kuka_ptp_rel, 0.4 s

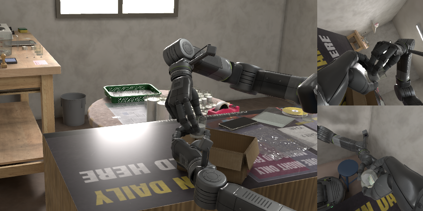R joints 65 80 -43 98 125 -85 -13, 379 -346 210, -31 33 -89, 73 68 0, 37, tips 15 20 124, 24 71 126, 6 72 125, -10 40 60, -21 40 54. L joints 56 -16 -59 56 134 -42 8, 382 -341 194, -72 -66 21, -67 74 0, 37, tips 16 -20 124, 24 -72 126, 6 -71 126, -10 -43 56, -22 -42 51. Torso joints 283. Camera 916 625 618, -38 -87 -31, -92 39 3

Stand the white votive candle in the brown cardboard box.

R: GRIP(21.6)
R: SET_ring({ring_x 0.2, ring_y 1.7, ring_z -3.0})
R: SET_little({little_x -0.3, little_y 0.7, little_z -1.3})
L: GRIP(41.8)
L: SET_thumb({thumb_x -1.7, thumb_y 18.0, thumb_z 3.1})
L: SET_index({index_x 0.9, index_y -11.3, index_z 2.1})
L: SET_middle({middle_x -0.4, middle_y -9.8, middle_z 2.5})
